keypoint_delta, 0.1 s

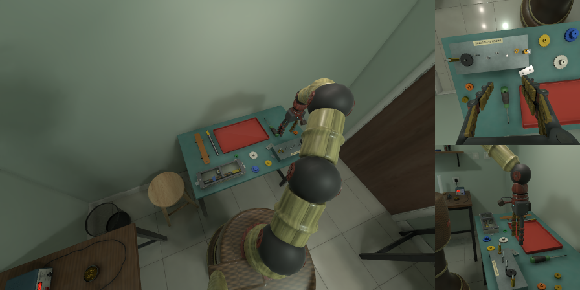R 447 839 663, 0 100 -2, -96 -1 -29, 70. Base. Camera 1738, 0 83 55, 100 0 0

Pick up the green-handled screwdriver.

R492514559484500501515501505 B500500500
